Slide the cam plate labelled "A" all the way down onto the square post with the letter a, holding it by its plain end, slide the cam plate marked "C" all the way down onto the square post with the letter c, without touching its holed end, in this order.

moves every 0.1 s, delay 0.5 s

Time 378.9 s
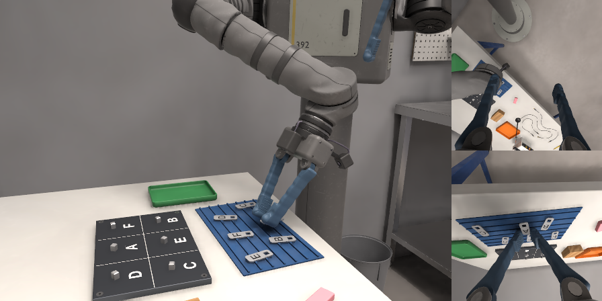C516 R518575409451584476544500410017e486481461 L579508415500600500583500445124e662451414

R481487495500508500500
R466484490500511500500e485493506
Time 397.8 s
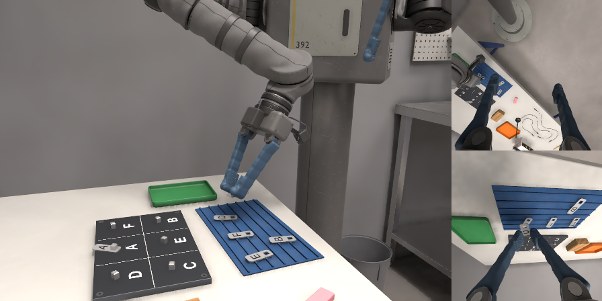C516 R503568420456584468559500419016e467470470 L579508415500600500583500445124e662451414

R479498453499476499500
R479499454499476499500
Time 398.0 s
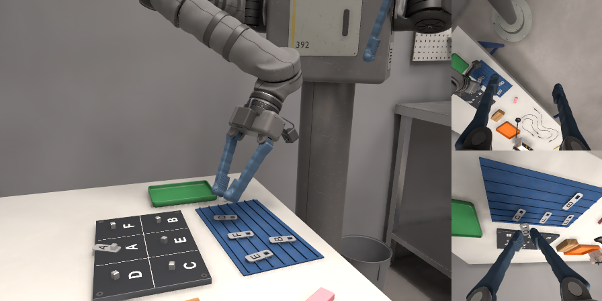C516 R499567412461584463569501428016e464469472 L579508415500600500583500445124e662451414

R479500454499476500500
R480502454500476500500
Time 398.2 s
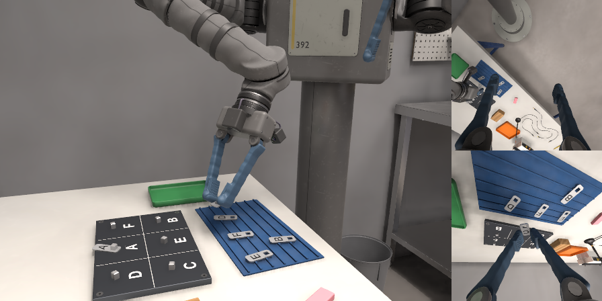C516 R496567404466584458578501438016e461469474 L579508415500600500583500445124e662451414

R480503455500476500496
R483504461500476499508
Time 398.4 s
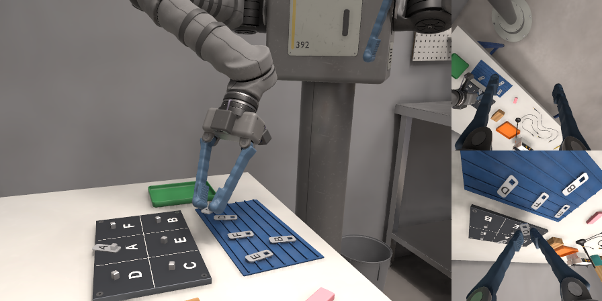C516 R492566396472584454586501449016e459470476 L579508415500600500583500445124e662451414

R487504470499478499500
R493503482499484499500
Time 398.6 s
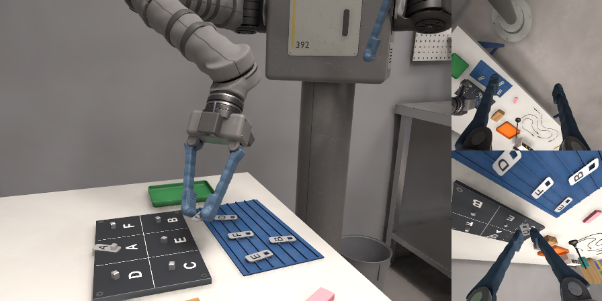C516 R489566389479584450592500461016e456471478 L579508415500600500583500445124e662451414

hold
R499500497499497500500
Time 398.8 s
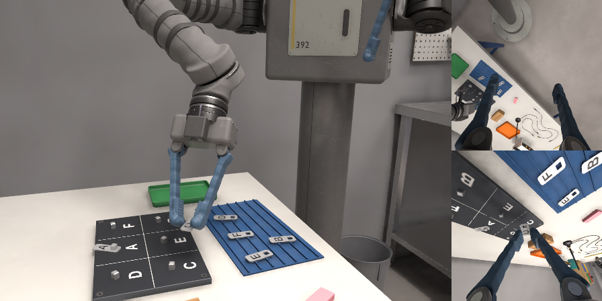C516 R485566381485584448597501474016e456473478 L579508415500600500583500445124e662451414

R500500500
hold
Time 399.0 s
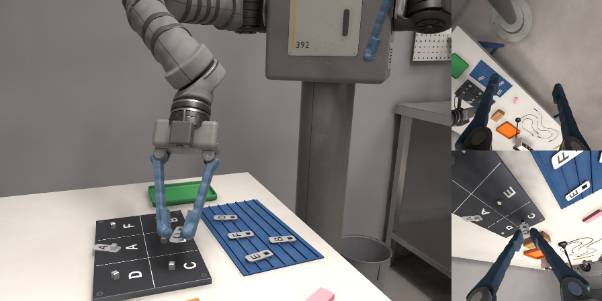C516 R482567375493585447599500488016e456475478 L579508415500600500583500445124e662451414

hold
hold
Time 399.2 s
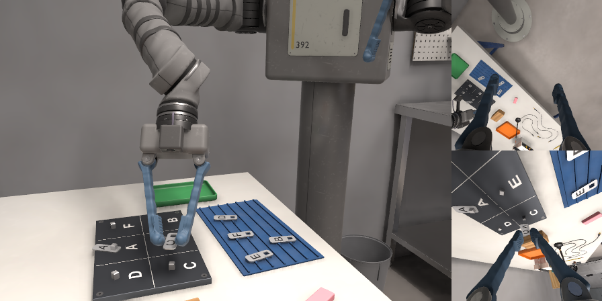C516 R481568372498584446600500497016e456478478 L579508415500600500583500445124e662451414

R501508503500498500500
R501516505500497500500
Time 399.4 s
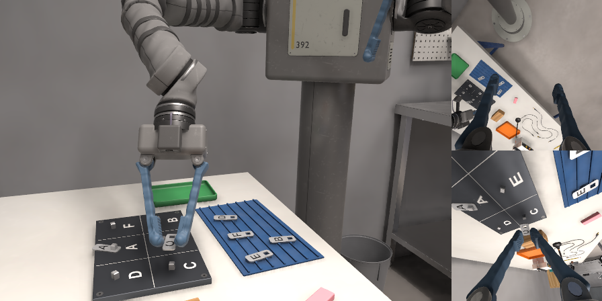C516 R481567371499584446600500498016e456478478 L579508415500600500583500445124e662451414

R501521505500497500500
R500520502500498500500
R500515500
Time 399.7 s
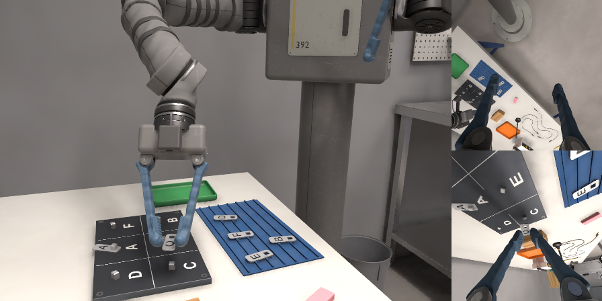C516 R481567371499584446600500498016e456478478 L579508415500600500583500445124e662451414

R500513500
R500509500
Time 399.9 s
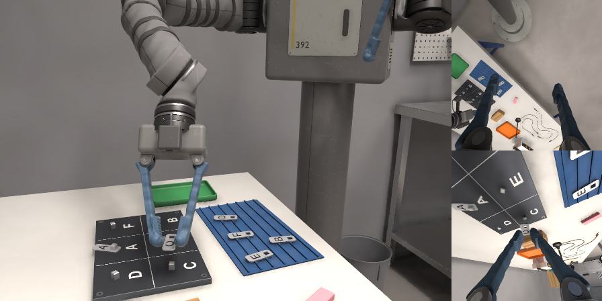C516 R481568371499584446600500499016e455478478 L579508415500600500583500445124e662451414

R500507500
hold
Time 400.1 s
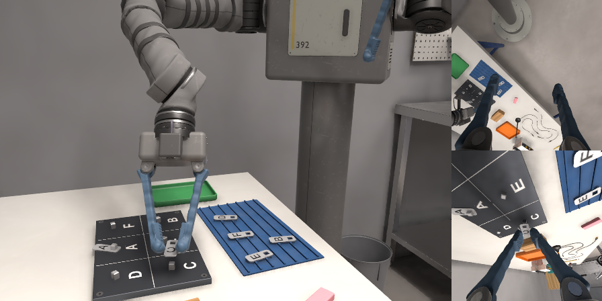C516 R481571373500584446600500501016e455481479 L579508415500600500583500445124e662451414

R500507501
hold
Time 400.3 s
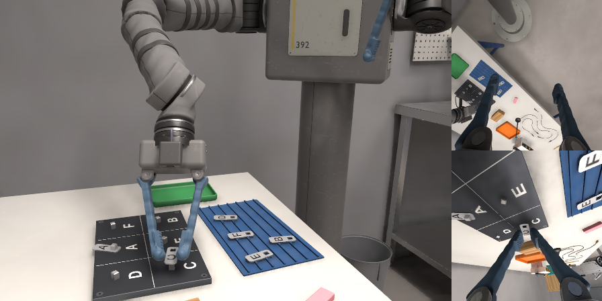C516 R481574373501584446600500502016e456483479 L579508415500600500583500445124e662451414

hold
hold
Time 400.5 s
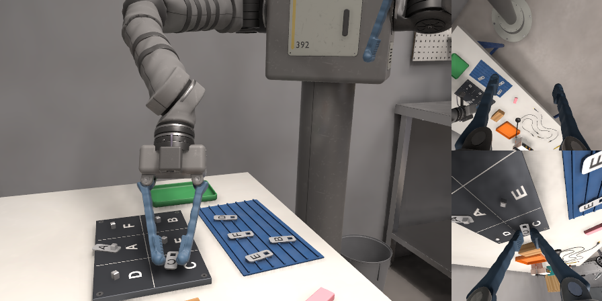C516 R481576372501584446600500502016e456483478 L579508415500600500583500445124e662451414

hold
R500508501
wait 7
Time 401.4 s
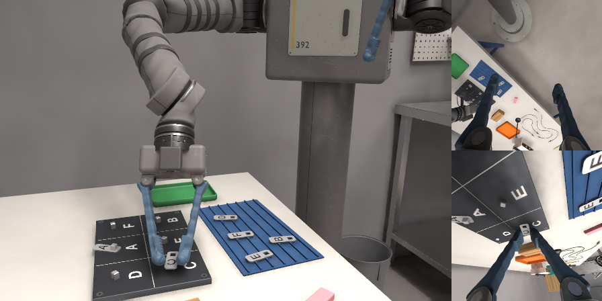C516 R481576372501584445600500502016e456484478 L579508415500600500583500445124e662451414

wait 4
R500509501
hold
hold
R500509501
hold
hold
hold
R500507501501500500490
hold
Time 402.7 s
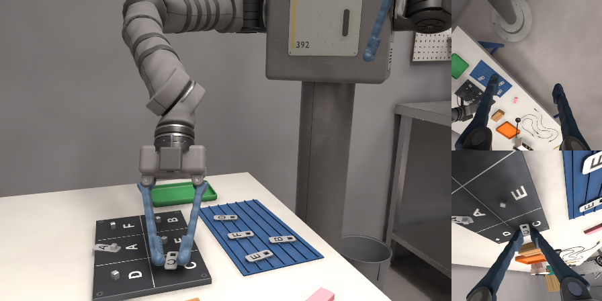C516 R481576372501584445600500502017e456484478 L579508415500600500583500445124e662451414

R500506501
hold
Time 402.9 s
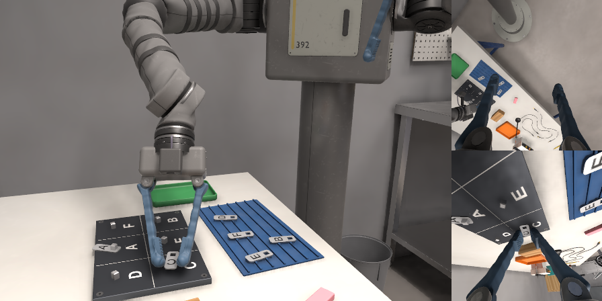C516 R481576372501584445600500502017e456484478 L579508415500600500583500445124e662451414

hold
hold
hold
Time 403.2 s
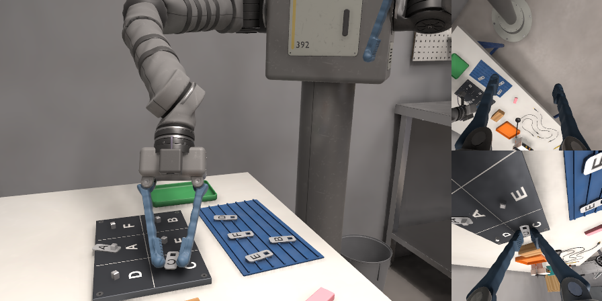C516 R481576372501584445600500502017e456484478 L579508415500600500583500445124e662451414

hold
R500501501
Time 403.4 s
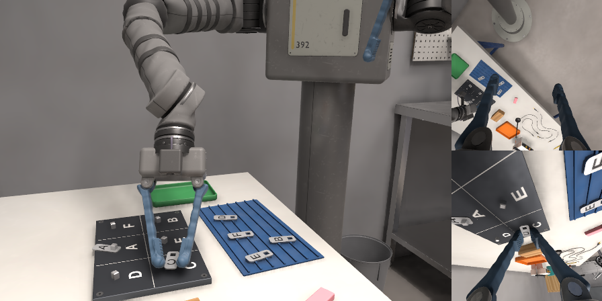C516 R481577372501584445600500502017e456484478 L579508415500600500583500445124e662451414

R500498499500500500500
R500497494
R501497488
R501498486
R501500489
hold
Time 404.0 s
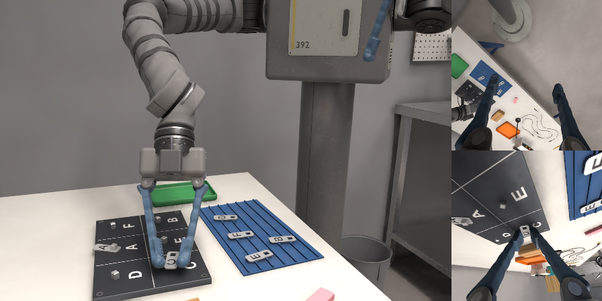C516 R481577372501584446600500502016e456484478 L579508415500600500583500445124e662451414

hold
R500500499
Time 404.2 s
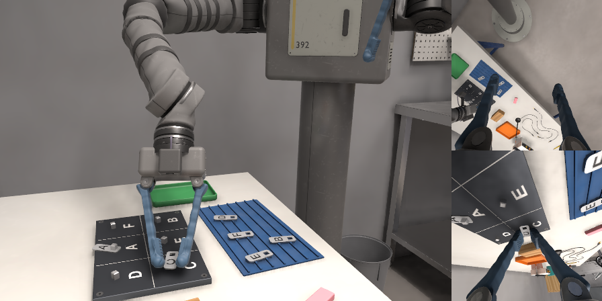C516 R481576372501584446600500502016e456484478 L579508415500600500583500445124e662451414

hold
hold
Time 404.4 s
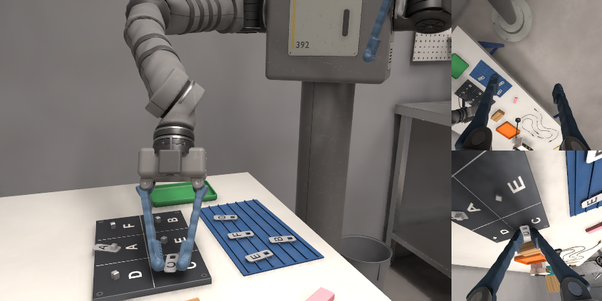C516 R481576369501584446600500502016e458485477 L579508415500600500583500445124e662451414

R500501500498500501500
R500501500497500501500
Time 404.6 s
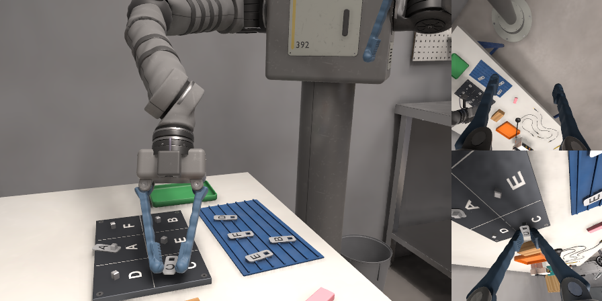C516 R481576368501584446600500502016e459485476 L579508415500600500583500445124e662451414

hold
R500501500
R500502500
R500503500
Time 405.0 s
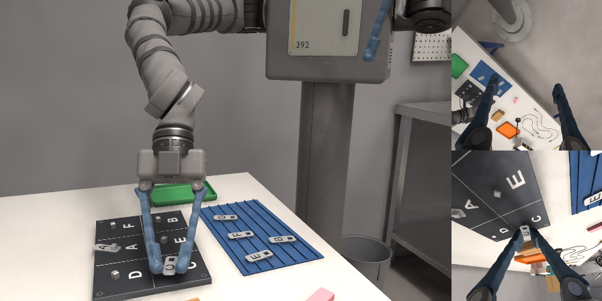C516 R481576368501584445600500502016e459485476 L579508415500600500583500445124e662451414

R500503500499500499500
R500502500498500499500
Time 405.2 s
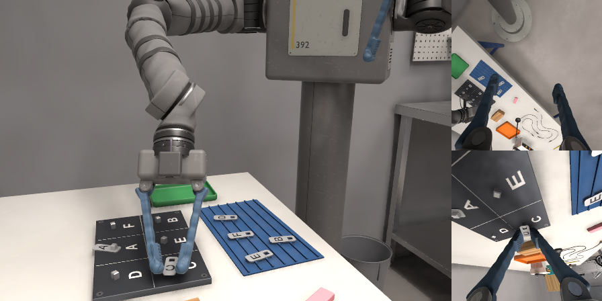C516 R481576368500583444600501502016e459485476 L579508415500600500583500445124e662451414

R500502501496500499500
R500501501495500500500
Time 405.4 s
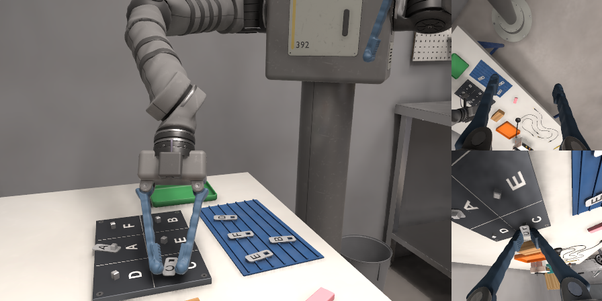C516 R481576368500582443600501502016e458485476 L579508415500600500583500445124e662451414

hold
hold
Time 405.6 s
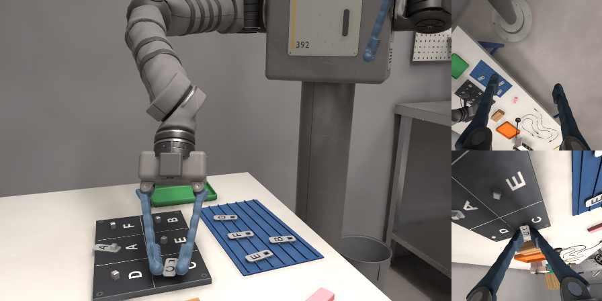C516 R481577368500582443600501502016e459486476 L579508415500600500583500445124e662451414

hold
hold
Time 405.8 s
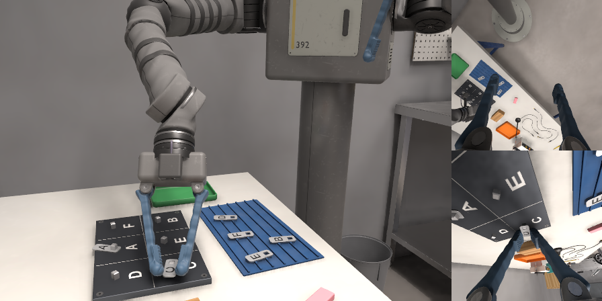C516 R481577368501582442600500502016e458486477 L579508415500600500583500445124e662451414

R501500501500500499510
R501500501500500499509
